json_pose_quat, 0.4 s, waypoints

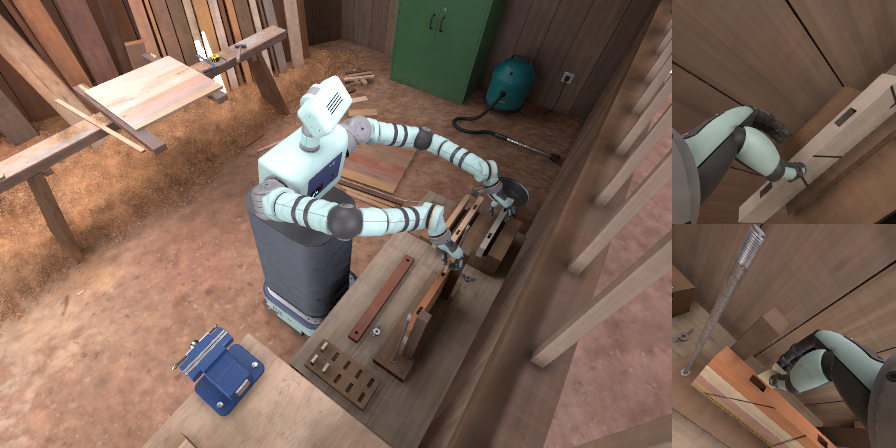R 612 9 288, 0 -1 -100, 100 0 0, 6, tips 12 30 105, 17 49 105, 4 49 105. L 663 404 190, 12 -1 -99, -99 0 -12, 41, tips 13 -13 104, 18 -66 105, 4 -66 105. Base. Camera 710 -736 1286, -38 51 -77, 80 60 0
{"right": {"position": [0.612, 0.009, 0.288], "rotation": [0.003, 0.706, 0.709, -0.001], "gripper": 0.006, "thumb": [0.012, 0.030, 0.105], "index": [0.017, 0.049, 0.105], "middle": [0.004, 0.049, 0.105]}, "left": {"position": [0.663, 0.404, 0.190], "rotation": [0.040, -0.705, 0.707, -0.044], "gripper": 0.041, "thumb": [0.013, -0.013, 0.104], "index": [0.018, -0.066, 0.105], "middle": [0.004, -0.066, 0.105]}, "base": [0.000, 0.000, 0.000]}

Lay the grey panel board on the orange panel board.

{"right": {"position": [0.612, 0.008, 0.288], "rotation": [0.003, 0.706, 0.709, 0.000], "gripper": 0.000, "thumb": [0.012, 0.038, 0.102], "index": [0.017, 0.044, 0.103], "middle": [0.004, 0.046, 0.103]}, "left": {"position": [0.664, 0.411, 0.182], "rotation": [0.042, -0.706, 0.706, -0.043], "middle": [0.004, -0.067, 0.105]}}
